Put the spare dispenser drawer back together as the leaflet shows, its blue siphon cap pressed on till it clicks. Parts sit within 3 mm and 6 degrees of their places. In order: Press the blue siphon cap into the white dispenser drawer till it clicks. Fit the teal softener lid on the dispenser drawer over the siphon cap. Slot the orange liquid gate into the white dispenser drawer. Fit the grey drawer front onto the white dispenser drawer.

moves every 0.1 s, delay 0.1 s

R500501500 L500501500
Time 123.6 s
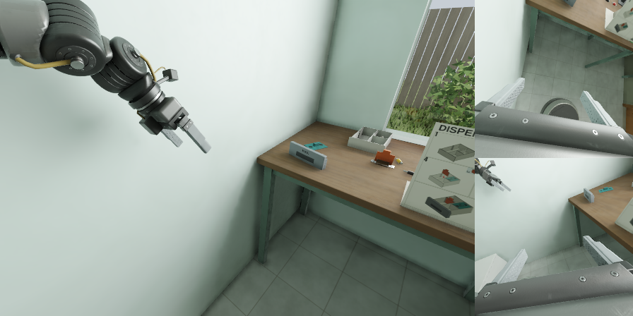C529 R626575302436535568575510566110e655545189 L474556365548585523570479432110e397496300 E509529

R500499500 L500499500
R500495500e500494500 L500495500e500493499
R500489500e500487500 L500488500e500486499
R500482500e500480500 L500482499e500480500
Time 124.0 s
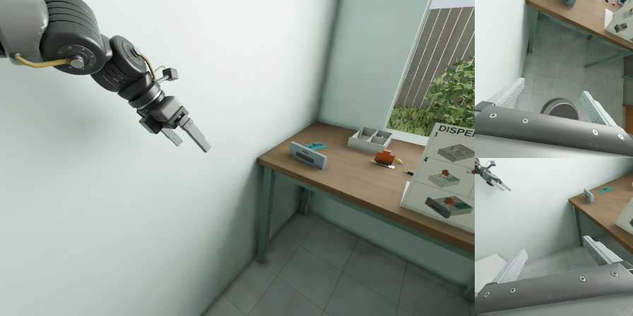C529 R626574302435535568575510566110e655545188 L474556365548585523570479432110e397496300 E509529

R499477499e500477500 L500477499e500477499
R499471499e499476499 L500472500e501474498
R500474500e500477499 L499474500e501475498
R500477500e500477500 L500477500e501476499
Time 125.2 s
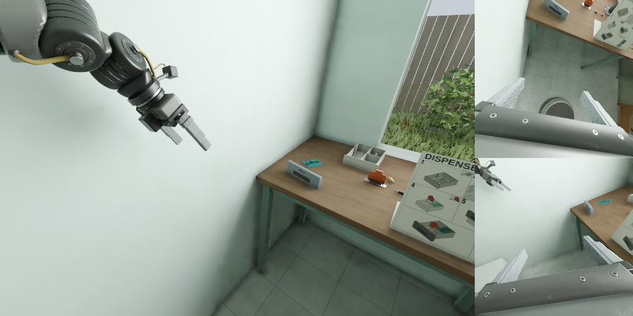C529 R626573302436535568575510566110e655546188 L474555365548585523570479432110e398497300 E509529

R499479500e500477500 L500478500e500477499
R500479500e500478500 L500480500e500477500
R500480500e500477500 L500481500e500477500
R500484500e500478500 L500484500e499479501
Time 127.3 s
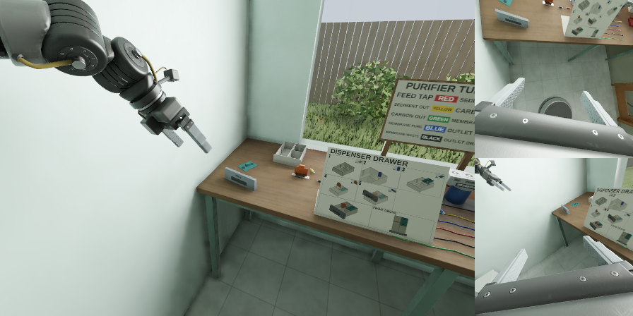C529 R627575302435535568575510566110e655545192 L475556366548585523570479432110e396496298 E509529

B500500460
L498501500 B500500475
R498500501 L497501500 B501500489
R497500502 B507500494
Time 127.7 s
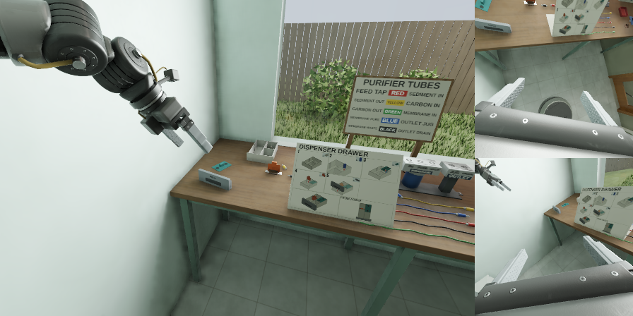C529 R627575302435535568575510566110e654545189 L475556366548585523570479432110e397496300 E509529

R498501502 B516500487
B526499476
R503504503 B535499467
B545498460
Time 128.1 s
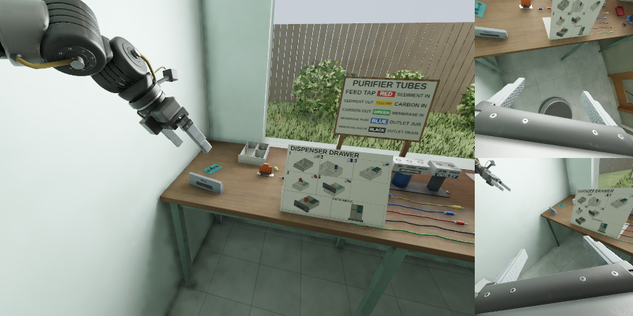C529 R627574302436535568575510566110e655545189 L475556366548584524570479432110e398496301 E509529

L502502502 B553498453
L501502502 B558497447
B563497443
R501501500 B567496439
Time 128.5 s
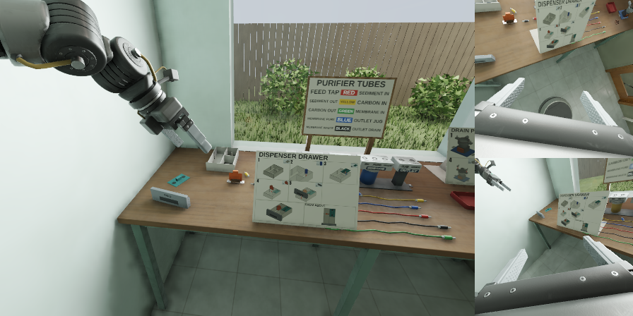C529 R627575302436535568575510566110e655545189 L475556366548584523570479432110e398496300 E509529

R502502500 B570496437
L503502501 B569496438
B568496440
B567496439
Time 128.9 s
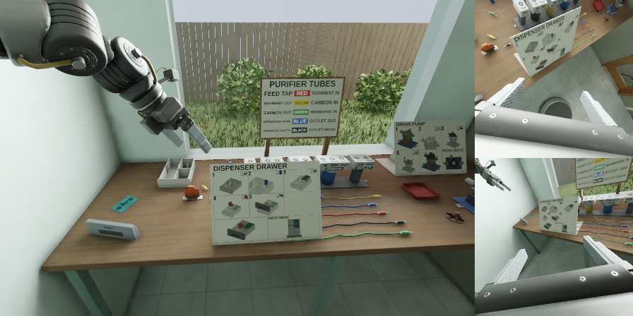C529 R627575301435535568575510566110e655545188 L475557365548585523570479432110e395496294 E509529

B562497444
B556497450
B550498455
L499499497 B542498462
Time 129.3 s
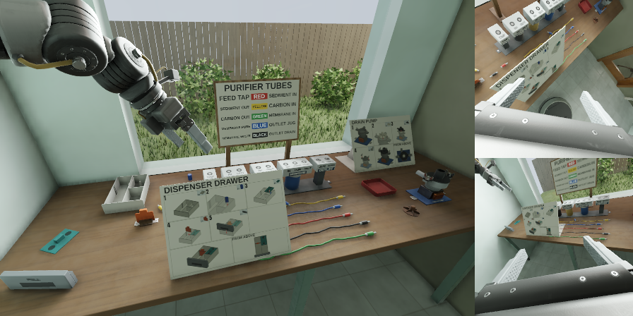C529 R627575301435535568575510566110e655545188 L475557365548585523570479432110e396496295 E509529

R499500498 B532499471
B523499479
R498499498 B513499489
L497500497
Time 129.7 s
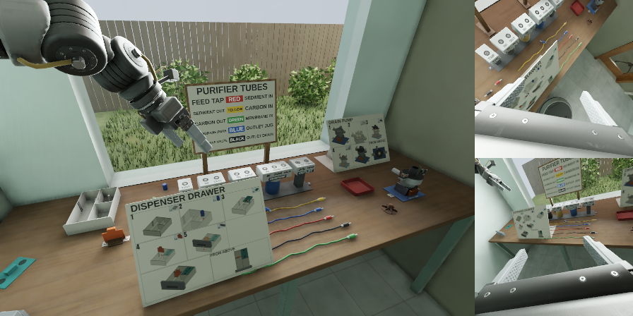C529 R626575301435535568575510566110e654545188 L475557365548585523570479432110e397496298 E509529

hold
hold
hold
hold
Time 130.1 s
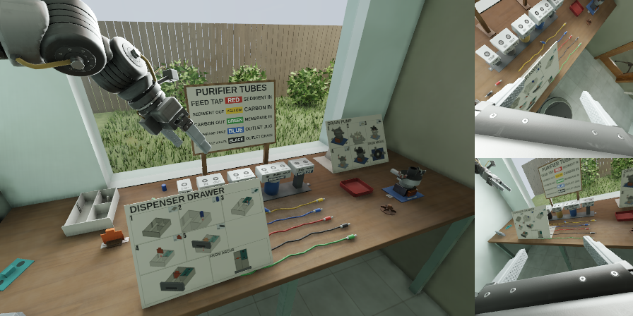C529 R627575302436535568575510566110e655545189 L474556365548585523570479432110e397496300 E509529

hold
hold
hold
hold
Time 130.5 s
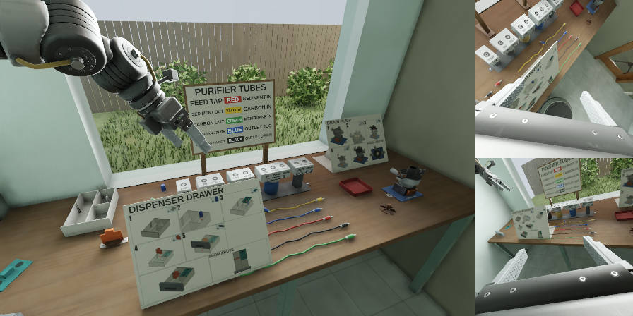C529 R626575302435535568575510566110e655545188 L474556365548585523570479432110e397496300 E509529

R500497500e500496500 L500497500e500495499
R500490500e500488500 L500490500e500488499
R500481500e500481500 L500481500e501480499
R500475499e500478500 L500475499e501476498
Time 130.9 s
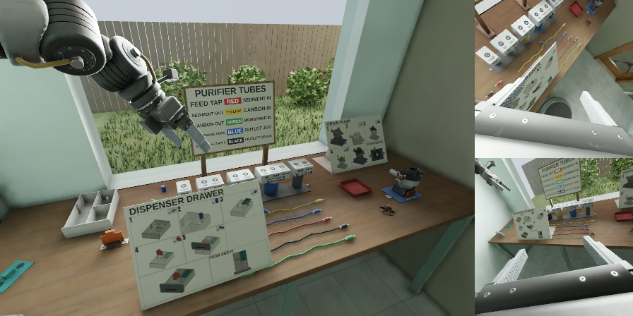C529 R626574302435535568575510566110e654546188 L474556365548585523570479432110e397497300 E509529

R499473499e500477500 L499473499e501475498
R500475500e500477500 L500475500e501475499
R500479500e500477500 L500479501e501477500
R500480501e500477500 L500480501e500477500
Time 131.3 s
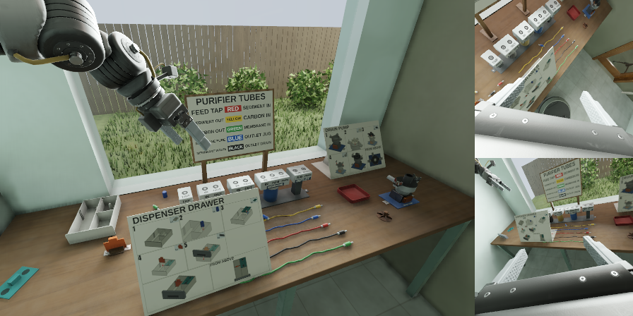C529 R627573302436535568575510566110e655545189 L474555365548585523570479432110e398496300 E509529

R500482500e500477500 L500482500e499478500
R500488500e500481501 L500488500e499482501
hold
hold
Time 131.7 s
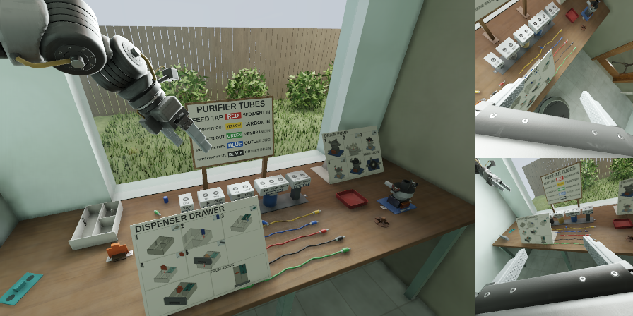C529 R627575302436535568575510566110e655546189 L474556366548585524570479432110e397497300 E509529

hold
L500500500
hold
R499500499 B501500500
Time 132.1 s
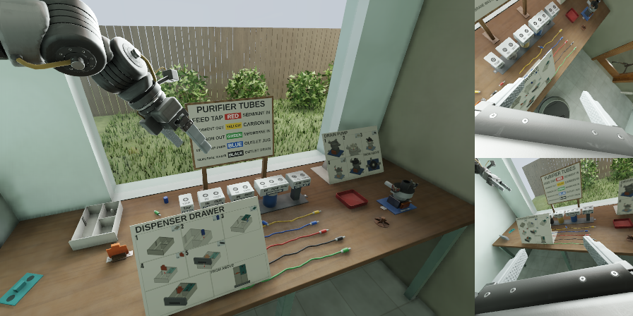C529 R627575302435535568575510566110e655545188 L474556365548585523570479432110e397496300 E509529

B505500502
B515500506
B527500512
B539501521
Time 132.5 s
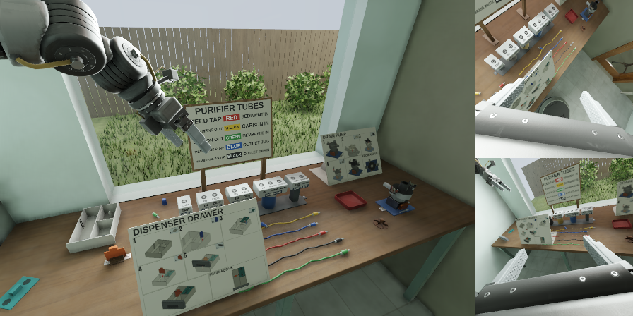C529 R627574302436535568575510566110e655545190 L474556366548584524570479432110e398496302 E509529

R500503508 L500505507 B549502527
B557502529
B563503529
B566503529
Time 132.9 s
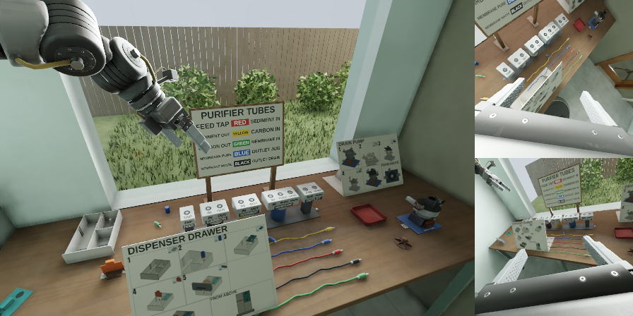C529 R626575302436535568575510566110e655545189 L474557365548585523570479432110e397496300 E509529

B566503528
B566503526
B562503524
B556503520
